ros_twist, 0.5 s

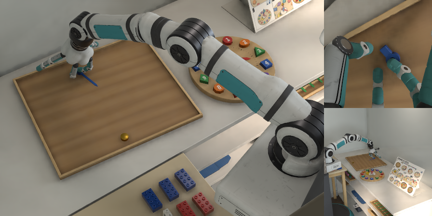R 865 52 36, 34 1 -94, -91 24 -33, 34, tips 0 -26 146, 113 -37 129, 14 18 146, -16 21 147, -113 -36 129. Base. Camera -101 772 1316, 38 -48 -79, -77 -64 2

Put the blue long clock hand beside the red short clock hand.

twist: {linear: {x: -0.085, y: 0.015, z: -0.001}, angular: {x: 0.01, y: 0.17, z: -0.01}}
gripper: {position: 0.039}
thumb: {thumb_x: 0.000, thumb_y: 0.000, thumb_z: 0.000}
index: {index_x: 0.000, index_y: 0.000, index_z: 0.000}
middle: {middle_x: 0.001, middle_y: 0.005, middle_z: 0.001}
ring: {ring_x: 0.000, ring_y: 0.000, ring_z: 0.000}
little: {little_x: 0.000, little_y: 0.000, little_z: 0.000}
cmd_vel: {linear: {x: 0.000, y: 0.000}, angular: {z: 0.000}}
